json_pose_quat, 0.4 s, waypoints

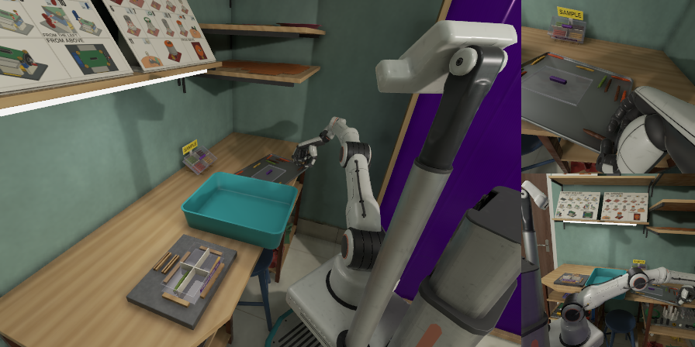R 670 -343 6, -20 34 -92, 95 31 -9, 2, tips 25 50 154, 25 85 156, 9 62 105, -14 57 94, -31 56 84. Base. Camera -177 585 652, 69 -52 -49, -58 -81 4
{"arm": {"position": [0.670, -0.343, 0.006], "rotation": [0.185, -0.583, -0.787, -0.080], "gripper": 0.002, "thumb": [0.025, 0.050, 0.154], "index": [0.025, 0.085, 0.156], "middle": [0.009, 0.062, 0.105], "ring": [-0.014, 0.057, 0.094], "little": [-0.031, 0.056, 0.084]}, "base": [0.000, 0.000, 0.000]}

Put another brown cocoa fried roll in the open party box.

{"arm": {"position": [0.669, -0.343, 0.003], "gripper": 0.000, "thumb": [0.025, 0.054, 0.155], "index": [0.026, 0.080, 0.156], "ring": [-0.014, 0.057, 0.093], "little": [-0.030, 0.055, 0.084]}}
